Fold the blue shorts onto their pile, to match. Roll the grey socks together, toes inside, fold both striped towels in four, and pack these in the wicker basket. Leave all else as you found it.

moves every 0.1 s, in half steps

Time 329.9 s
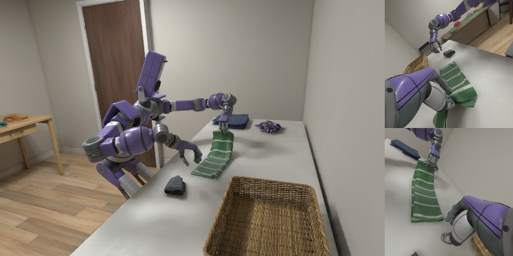C517 R491617504517598508589481542028t515525625i521569625m504569625r487570622e390587483 L541614600499600496540504591002t515464625i522445626m501448625r487453622e506584675

R491496473 L474460448504500499500
R489496472502498498500 L474466444504502499500
R488496470502496498500 L473474442504502497500e511478459
R488496470501496496500 L473478440506502497500e509478458
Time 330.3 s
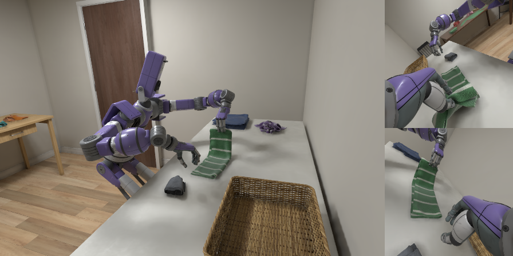C517 R489616498519598510587479544028t515525625i521569625m504569625r487570622e387586483 L535606589499600499541501591002t515464625i522445626m501448625r487453622e508580667

R488496468501496496500 L471482438506502497500e508482454
R488496468501496496500 L471486438506502497500e507484450
R488496470503494495500 L470488436504502497500e505482450
R489498472 L470494436504500497500
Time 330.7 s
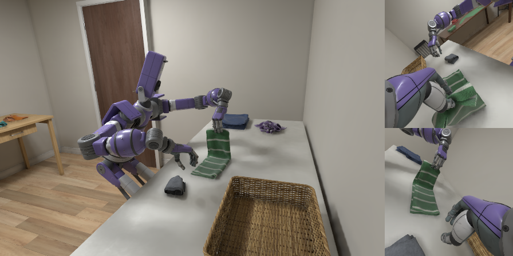C517 R486616492522597512585475547028t515525625i521569625m504569625r487570622e385584483 L529603576501600503542497590002t515464625i522446626m501448625r487453622e510576657

R491498473502496498500 L469498439506500497500
R491498475501496496500 L469506439508502497500
R492500479 L471512438508502497500
R492502479502498498500 L471520438506502497500
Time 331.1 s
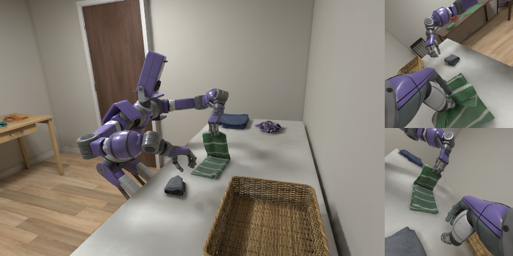C517 R484615487524596513583473549028t515525625i521569625m504569625r487570622e384584484 L523604563504600508543492590002t515464625i522446626m501448625r487453622e510574646

R493502481504498497500 L471524442506500497500i497525488
R493500483503498495500 L472530444508500497500e492498447
R493500485501498496500 L472532444508502497500e490496445
R493500485502496498500 L472534446505502495500t506458477
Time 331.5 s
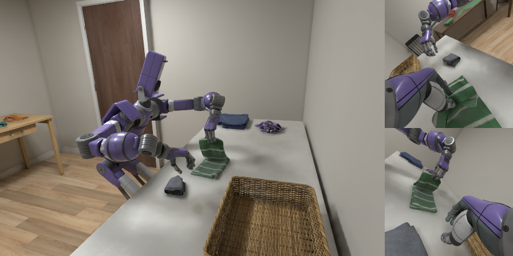C517 R483615483526595516581470549028t515525625i521569625m504569625r487570622e383583484 L517610552506599513544486589002t515465625i522446626m501448625r488453622e508574634

R495502485502496498500 L473540450505502495500t506457477
R496500487502496498500 L475544452507502495500
R496500489502498498500 L476550456508502497500m504513494
R496500489502498498500 L476554458508500497500
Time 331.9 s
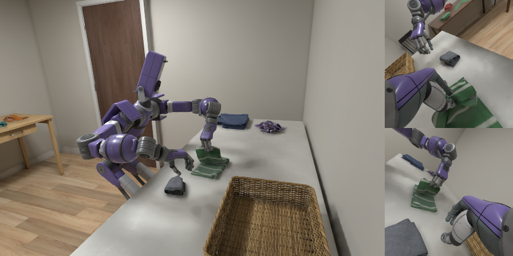C517 R482615480527595518580468551028t515525625i521569625m504569625r487570622e384584484 L512619542509598517544480587002t515465625i522446626m501449625r488453622e505577624

R496500489502498498500 L479554461508500497500
R496500491502496498500 L479556463507502495500
R496500491502496498500 L482552469507502495500
R497500492 L485546474507500495500e481510463
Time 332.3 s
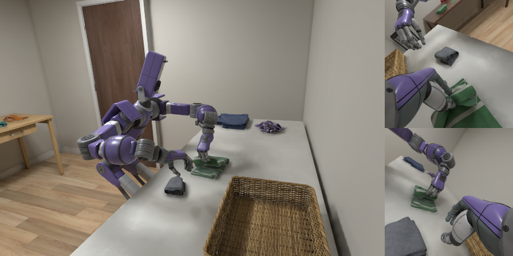C517 R481615478528594519578466553028t515525625i521569625m504569625r487570622e384585484 L508630535512597523544474586002t515465625i522446626m501449625r488453622e501581615

R497500494500498500500 L491536481506500497500e485506472
L492526487504500497500
R500500498 L497514494
hold
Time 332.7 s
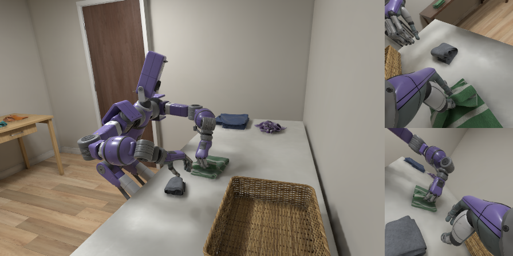C517 R481615478528594520577466553028t515525625i521569625m504569625r487570622e385585483 L506636532513596526544471585002t515465625i522446626m501449625r488453622e499583610

L500500500
hold
Lt505457478
L499500496t503469486i498515493m503505496r499494501
L497502492498500502500t501494497i499495499m502490500r500487501
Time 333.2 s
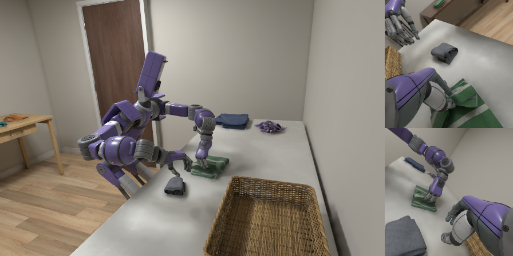C517 R481615478528594520577466553028t515525625i521569625m504569625r487570622e385585483 L506636531513596525544471585003t515465625i520446626m502448625r487450622e499583610

L496502491496500503500t500513499i500480500m502484500r499477501
L497504492494500503500t500517500m501483500r500483500
L497502492494500503500t499520500i501484499m501484499r501490499
L497504492t499508500i500495499m501492500r501494499
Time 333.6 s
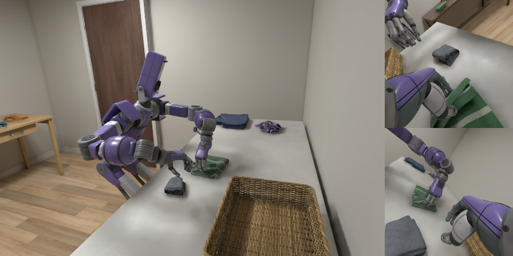C517 R481615478528594520577466553028t515525625i521569625m504569625r487570622e385585483 L505636529511597522544475586038t515480624i521426625m504428625r487431622e498584610

L497504492496500503500t500501500i500500499m500497500
L497504492496500501500i500502500
L497504492494500501500
L497502492494500503500
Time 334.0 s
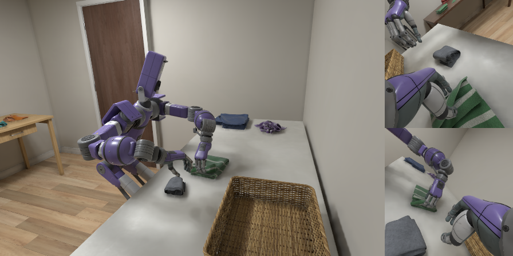C517 R481615478528594520577466553028t515525625i521569625m504569625r487570622e385585483 L504637528510598519545478587037t515479624i521427625m504427625r488427622e498585610

L499502494
L500500498
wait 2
L500500500
L499500494498500500500
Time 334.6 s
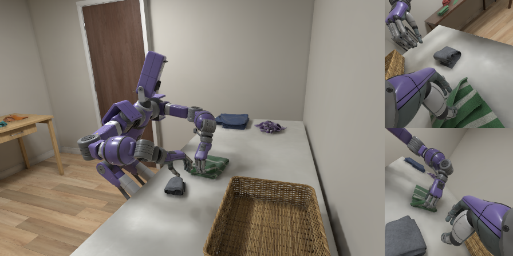C517 R481615478528594520577466553028t515525625i521569625m504569625r487570622e385585483 L504637527509598518545480587037t515479624i521427625m504427625r488427622e498586610

L496500489494500503500
L491500481489500506500
L489500475485500507500
L489500474485500507500
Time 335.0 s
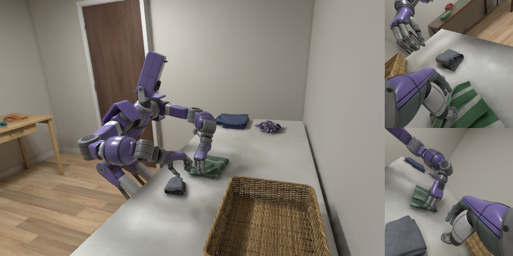C517 R481615478528594520577466553028t515525625i521569625m504569625r487570622e385585483 L503638524506599512545487588037t515479624i521427625m504427625r488427622e498588609

L489500474485500507500e498504498
L487500474483500509500e500498500
L487498474483500509500
L490498477485500509500
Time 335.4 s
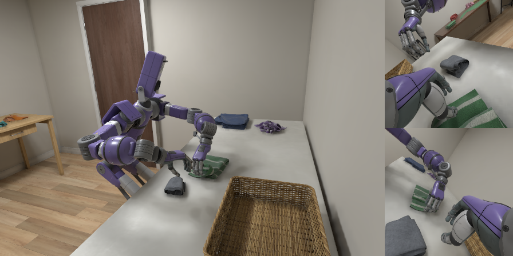C517 R481615478528594519577466553028t515525625i521569625m504569625r487570622e385585483 L500637518500600500546500589037t515479624i521427625m504427625r488427622e497588609

L490498479487500506500
L495498485489500504500
L496498491492500503500
L497500494
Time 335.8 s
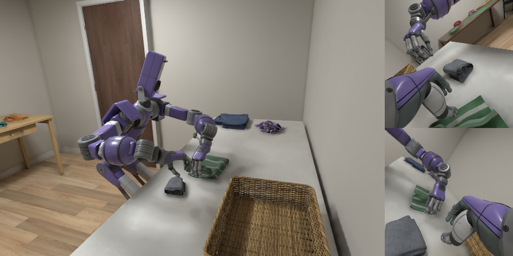C517 R481615478528594520577466553028t515525625i521569625m504569625r487570622e385585483 L498637514497600493546508589037t515479624i521427625m504427625r488427622e497591609

hold
hold
hold
hold
R500498500t500499500m500501500 L502480502498496500500t500501500i500499500m500499500r500498500e510482508
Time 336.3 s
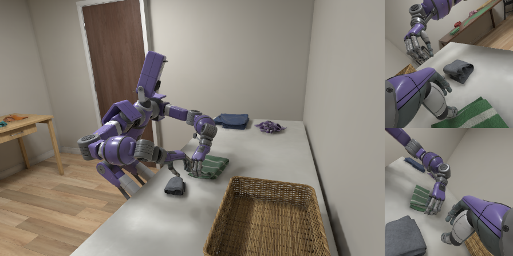C517 R481615478528594520577466553028t515525625i521569625m504569625r487570622e385585484 L498637514496600492546509589037t515479624i521427625m504427625r488427622e496591609

R500496502t500494500i500506500m500506500r500506500 L503456506494490503500t500505500i500495500m500495500r500494500e520472521
R501492504500504500500t500491500i500509500m500509500r500509500 L507434515492482503500r500495500
R503492506500506500500 L512426524492474503500
R504492509498508502500i500504500r500504500 L521432539492468501500
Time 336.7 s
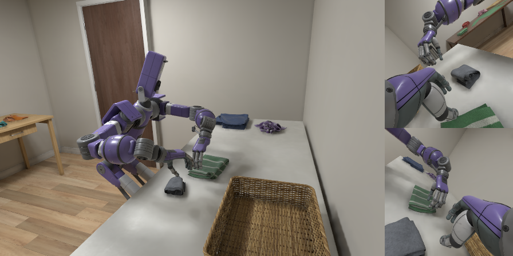C517 R481614478529594519579466551043t514518625i521577625m504576625r487577622e384584484 L500625516496599487534513593046t515483624i521422625m504422625r488422622e502584616

R507494515498508502500 L530448552494464501500
R508494521500508502500 L539460568496464501500e531458592
R510496523500508500500 L547464579496464501500e525454593
R511496525498510500500 L552468586496464501500
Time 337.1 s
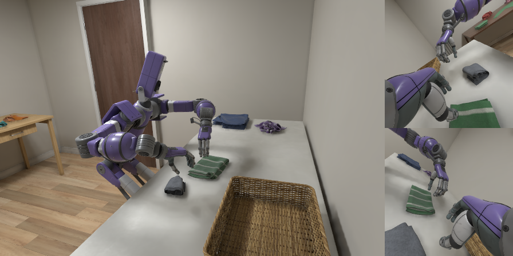C517 R483613482528594517582467547046t514516625i521578625m504578625r487578622e382583484 L507616529500599483510517598047t515484624i521422625m504422625r488422622e508576634

R511496525498508500500 L553472590498464500500
R511496525500508502500 L553478592498466502500
R512496524500508502500 L553480590498468502500
R513496526498508502500 L552482588498468500500e493484587
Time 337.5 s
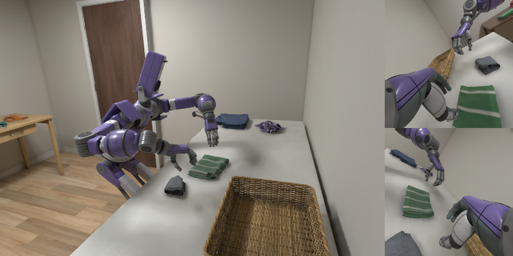C517 R485612487528595514585468542046t514516625i521578625m504578625r487578622e381582484 L518611548503598481485519597047t515484624i521422625m504422625r488422622e509572655

R513496528498508500500 L553482590498466500500e489484583
R513496528500508500500 L551484588498464500500e484488582
R514496530500510502500 L551486590498462498500e481492577
R516494530500512502500 L549484589498462498500e479492573
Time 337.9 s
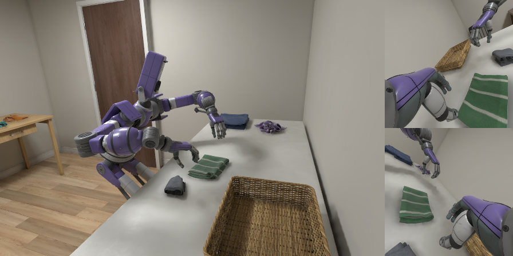C517 R488611492528595512588469537046t514516625i521578625m504578625r487578622e382582484 L529607566509598480461521590047t515484624i521422625m504422625r488422622e506569672

R516496530498512502500 L546486587498464498500e479496565
R516496532498512502500 L549486589500462498500e475496562
R516494534498510502500 L548486585500462498500e475500555
R516496534500510502500 L548488587500462498500e475502551
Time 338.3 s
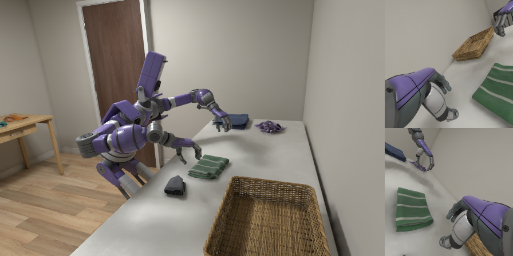C517 R491611499527596509591471530046t514516625i521578625m504578625r487578622e384583484 L539604584515597482439523576047t515484624i521422625m504422625r488422622e501569685

R517496536500512502500 L549490589500462498500e472498550
R517496536500512502500 L549490589500462498500
R517496536498510502500 L546492585498464498500
R516498534498510502500e528508497 L543494580498466498500
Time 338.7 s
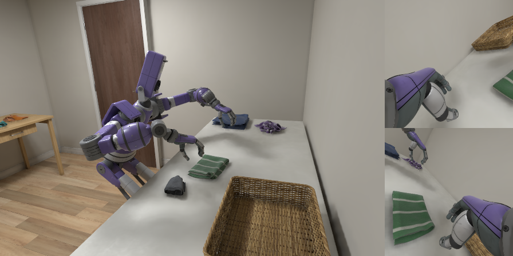C517 R495610506526596506594473522046t514516625i521578625m504578625r487578622e388586483 L549602603521597485421525556047t515484624i521422625m504422625r488422622e496569695

R516498530500510502500 L537498569500470500500
R512496524500508502500 L528498554500476500500
R507498517 L519498537500484498500
R503498508 L512502520
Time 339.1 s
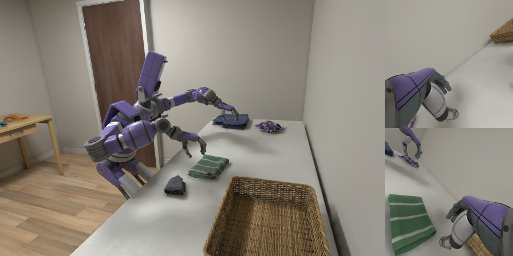C517 R497609511525597505595474517046t514516625i521578625m504578625r487578622e393587483 L556601615523597488413526542047t515484624i521422625m504422625r488422622e493571699

L503500506500498500500
L500500500
hold
hold
B500502500
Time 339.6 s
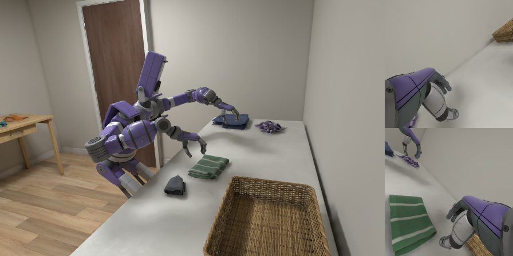C517 R497609511525597505595474517046t514516625i521578625m504578625r487578622e393587483 L556602615523597489412526541047t515484624i521422625m504422625r488422622e492571700

B500504500
R500500502 B500507500
B500510500
B500513500
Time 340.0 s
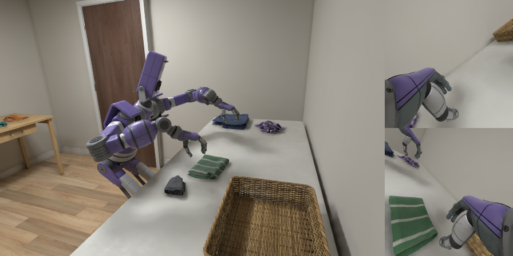C517 R498609514525597505595474517046t514516625i521578625m504578625r487578622e394587485 L557602618523597489413526541047t515484624i521422625m504422625r488422622e493571702

B500515500
B500518499
B500521499
B500524499
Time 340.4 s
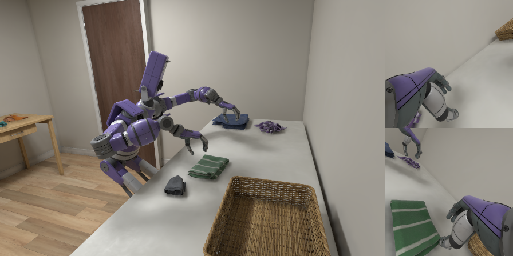C517 R500609520525597505595474517046t514516625i521578625m504578625r487578622e396587492 L559602624523597489413526541047t515484624i521422625m504422625r488422622e496571708

B500526500
B501528500
B501530500
B500532499
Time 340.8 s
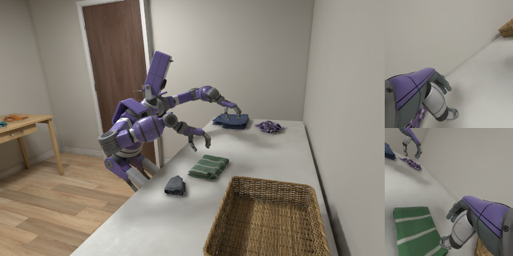C517 R505609531525597505595474517046t514516625i521578625m504578625r487578622e401587502 L564602635523597489413526541047t515484624i521422625m504422625r488422622e500571719

B500534499
B500536499
B500537499
B500538499
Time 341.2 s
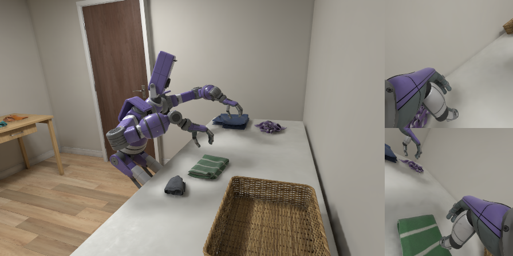C517 R509609545525597505595474517046t514516625i521578625m504578625r487578622e405587516 L569602648523597489413526541047t515484624i521422625m504422625r488422622e505571733

B501540499
B501540500
B500541500
B500542499
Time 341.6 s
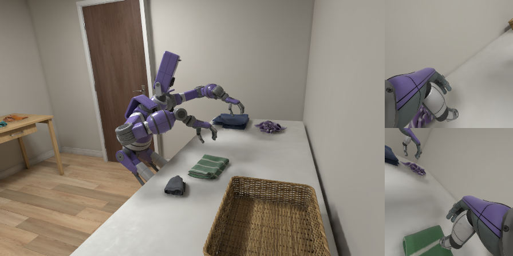C517 R515609560525597505595474517046t514516625i521578625m504578625r487578622e411587532 L575602663523597489413526542047t515484624i521422625m504422625r488422622e512571748

B500542499
B500542499
B500542499
B501541499
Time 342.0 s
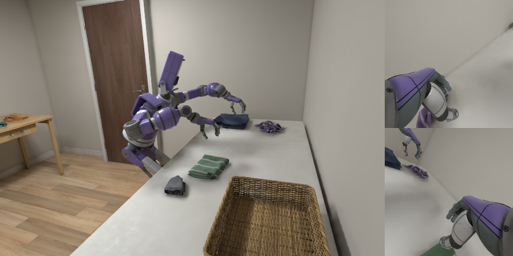C517 R521609576525597504595474516046t514516625i521578625m504578625r487578622e417587548 L581602679523597488413526542047t515484624i521422625m504422625r488422622e518571764

B501541499
B500541500
B500539500
B500537499
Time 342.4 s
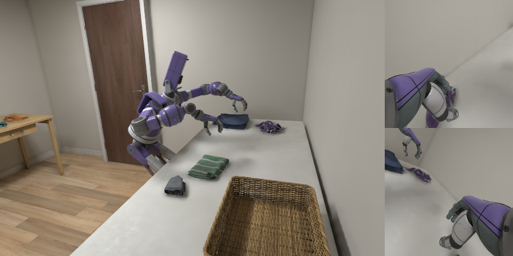C517 R527609592525597504595474516046t514516625i521578625m504578625r487578622e423587564 L587602695523597488413526542047t515484624i521422625m504422625r488422622e524571780

B501536499
B500535499
B500533500
B500532499
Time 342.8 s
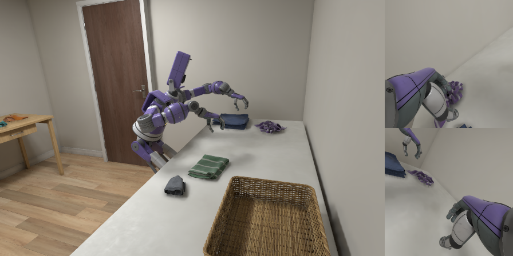C517 R532609605525597504595474516046t514516625i521578625m504578625r487578622e428587577 L592602708523597488413526542047t515484624i521422625m504422625r488422622e530571793

B501530499
B500527499
B500524500
B500522500
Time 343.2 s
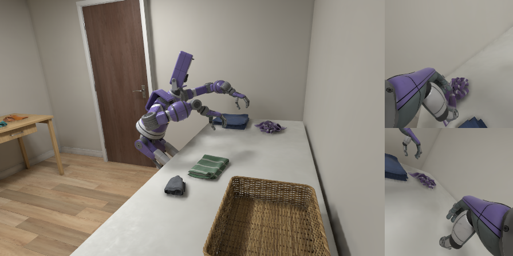C517 R536609615525597504595474516046t514516625i521578625m504578625r487578622e432587588 L596602718523597488413526542047t515484624i521422625m504422625r488422622e534571803

B500519500
B500517500
B500514500
B500511499
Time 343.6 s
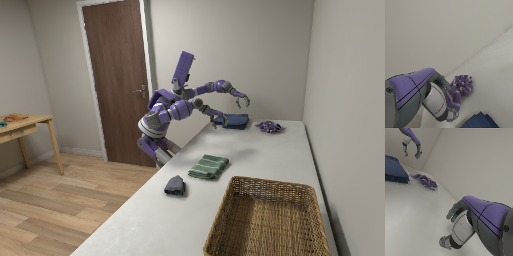C517 R539609622525597504595474516046t514516625i521578625m504578625r487578622e434587595 L599602725523597488413526542047t515484624i521422625m504422625r488422622e537571810

B500509499
B500506500
hold
hold
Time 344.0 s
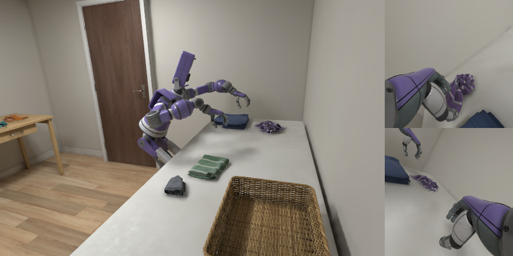C517 R540609625525597504595474516046t514516625i521578625m504578625r487578622e435587597 L600602728523597488413526542047t515484624i521422625m504422625r488422622e538571813

hold
L511504504500502500500t500502500i500498500m500498500r500498500
L522508510500504502500
L535514516502506502500t500502500r500498500
